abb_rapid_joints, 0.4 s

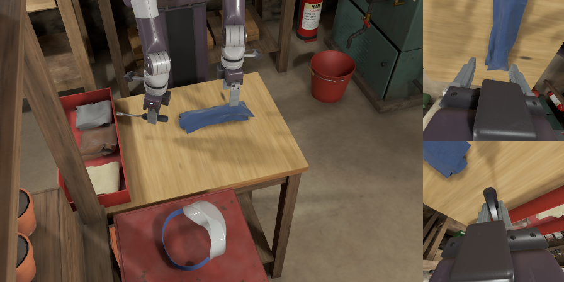R joints -4 53 33 58 -14 42 -52, 522 -195 893, -8 -16 -98, 92 -40 -1, 22. L joints -14 53 17 80 5 30 -80, 504 65 915, 0 -5 -100, -100 0 0, 76. Torso joints 813. Base. Camera 1555 -219 1874, -66 14 -74, 23 97 -3
T_ROB_R: MoveAbsJ [-3.7,52.8,32.5,58.0,-13.6,42.4,-52.5], vmax, fine, tool0;
T_ROB_R: g_MoveTo 21.5;
T_ROB_L: MoveAbsJ [-14.4,52.7,16.9,79.8,5.0,29.6,-80.2], vmax, fine, tool0;
T_ROB_L: g_MoveTo 76.0;
Set_torso [813.2];
Set_base [0.0,0.0,0.0];

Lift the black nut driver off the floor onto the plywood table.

T_ROB_R: MoveAbsJ [-2.9,61.9,30.6,51.5,-12.4,43.6,-40.1], vmax, fine, tool0;
T_ROB_R: g_MoveTo 0.9;
T_ROB_L: MoveAbsJ [-9.6,54.7,18.4,79.6,2.1,27.3,-82.2], vmax, fine, tool0;
T_ROB_L: g_MoveTo 70.0;
